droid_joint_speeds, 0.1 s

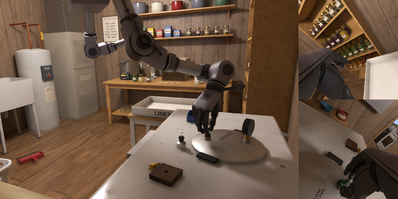R joints 9 17 63 0 -106 152, 306 -481 920, 0 0 -100, -94 -35 0, 24, tips 15 27 124, 22 66 125, 5 65 125, -11 40 66, -27 38 59. L joints -6 19 115 22 -58 -7, 487 327 1105, 22 1 -98, -95 24 -21, 96, tips 15 12 123, 26 -105 124, 5 -106 125, -16 -106 122, -40 -102 103. Torso joints 715. Base. Camera -149 -1054 1210, 36 90 -24, 92 -38 -3

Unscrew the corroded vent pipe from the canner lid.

[0.08, -0.02, -0.25, -0.03, 0.16, 0.02, 0.83, 0.000, 0.015, 0.000, -0.002, -0.017, 0.000, 0.000, -0.019, 0.000, 0.000, 0.000, 0.000, 0.000, 0.000, 0.000, 0.00, -0.01, 0.00, 0.00, 0.00, 0.00, 0.00, 0.000, 0.000, 0.000, 0.000, 0.000, 0.000, 0.000, 0.000, 0.000, 0.000, 0.000, 0.000, 0.000, 0.000, 0.000, 0.000, 0.000, 0.000, 0.00]
